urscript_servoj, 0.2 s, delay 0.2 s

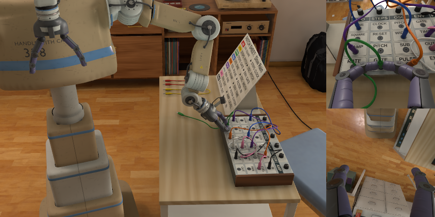R joints 142 -12 -95 79 -84 52 92, 284 9 1239, 0 0 -100, 0 100 0, 126, tips 0 -74 146, 0 74 147. L joints 41 74 -105 100 -29 -66 -89, 195 636 802, 17 69 -70, 97 -25 -1, 5, tips 0 11 130, 0 -11 131. Torso joints 580. Base. Camera 1285 45 1732, -79 22 -57, 28 96 -2
servoj([2.4755, -0.2147, -1.6585, 1.3746, -1.4614, 0.9143, 1.6011]) # right
rq_move(0) # right
set_thumb([0.000, -0.074, 0.146]) # right
set_index([0.000, 0.074, 0.147]) # right
servoj([0.7084, 1.2965, -1.8374, 1.7418, -0.5067, -1.1597, -1.5456]) # left
rq_move(245) # left
set_thumb([0.000, 0.011, 0.130]) # left
set_index([0.000, -0.011, 0.131]) # left
set_torso([0.580])
set_base([0.000, 0.000, 0.0000])

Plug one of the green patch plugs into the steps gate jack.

servoj([2.4792, -0.2233, -1.6653, 1.3620, -1.4616, 0.9210, 1.5935]) # right
servoj([0.6999, 1.2685, -1.8506, 1.6946, -0.4791, -1.1334, -1.5587]) # left
rq_move(255) # left
set_thumb([0.000, -0.008, 0.115]) # left
set_index([0.000, 0.018, 0.108]) # left
set_base([0.000, 0.000, 0.0002])
